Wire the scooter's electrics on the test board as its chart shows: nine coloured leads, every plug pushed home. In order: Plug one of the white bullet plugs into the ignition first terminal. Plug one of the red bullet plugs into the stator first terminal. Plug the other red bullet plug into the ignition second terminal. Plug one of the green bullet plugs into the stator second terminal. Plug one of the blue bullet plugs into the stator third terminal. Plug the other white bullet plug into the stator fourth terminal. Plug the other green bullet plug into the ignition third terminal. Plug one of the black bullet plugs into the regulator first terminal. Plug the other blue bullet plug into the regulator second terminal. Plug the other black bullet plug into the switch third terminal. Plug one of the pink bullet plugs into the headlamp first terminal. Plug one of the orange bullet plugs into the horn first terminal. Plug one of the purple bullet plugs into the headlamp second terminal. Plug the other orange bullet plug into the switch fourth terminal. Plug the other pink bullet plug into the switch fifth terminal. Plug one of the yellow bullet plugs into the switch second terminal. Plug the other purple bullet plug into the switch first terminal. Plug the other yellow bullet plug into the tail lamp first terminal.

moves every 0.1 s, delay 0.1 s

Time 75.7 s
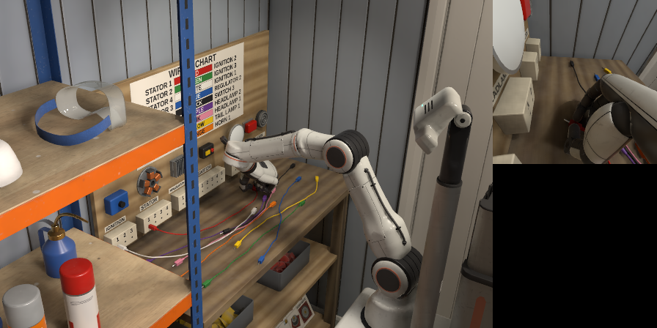C527 R511754706479591536587500550000t525552654i526581655m509562594r486558584l470558576e573665598

R515494490t502517492i503484492r500502498
R522488481500499501500t502519491i503483491m500502498r500502498l500501498
R527483472499497501500t503519490i503482490m500502498r500502498
R524480463498496502500t503520489i504482489
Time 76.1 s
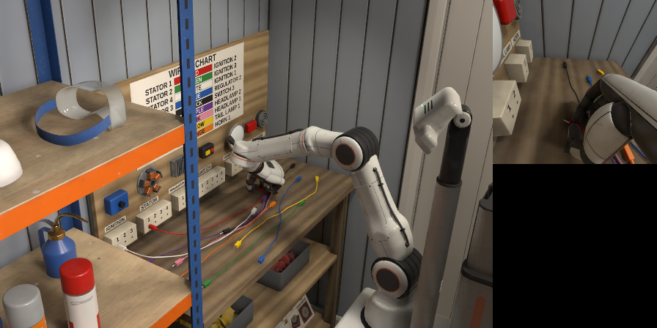C527 R517751700477590536586501551000t524553654i526580656m509563591r486560581l469559573e578661594

R516478454498495503500t504521489i504480489r499501499
R503479449497494503500t504521489i502480488
R491481447496494503500
R481484448496494503500
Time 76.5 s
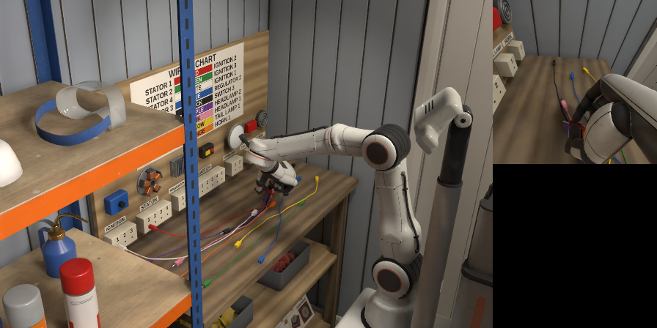C527 R522742680470590532581507558000t524553655i526580657m509564589r485561580l469559572e594652579

R474487451496494504500
R468489451496494504500
R466491454496494503500
R463492456496493503500
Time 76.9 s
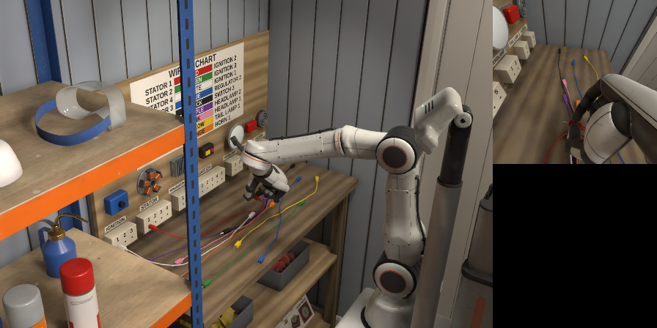C527 R510737658463589526575513564000t524553655i526580657m509564589r485561580l469559572e601651571

R461493456496493504500
R461495457496494504500
R459496457496494504500
R459496459496494504500
